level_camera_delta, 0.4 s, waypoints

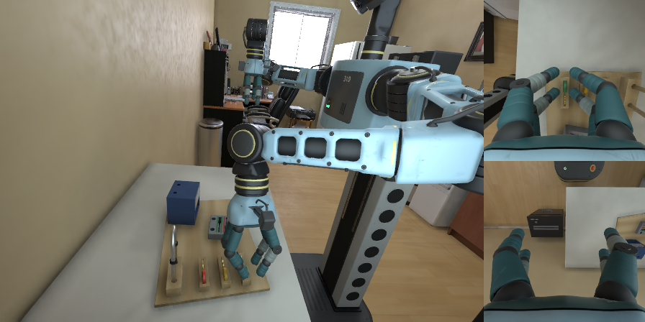R 42 107 847, 0 100 0, 6 0 -100, 112, tips 19 -66 131, 19 66 131, -19 66 131, -19 -66 131. L 45 331 298, 7 95 -30, -98 0 -22, 14, tips 19 15 131, 19 -15 131, -19 -15 131, -19 15 131. Base. Camera 394, 4 39 92, 100 -9 0

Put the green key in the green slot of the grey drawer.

R500500500500500500500i500500500m500500500 L500519500500500500499i500500500m500500500r500500500 B500500500
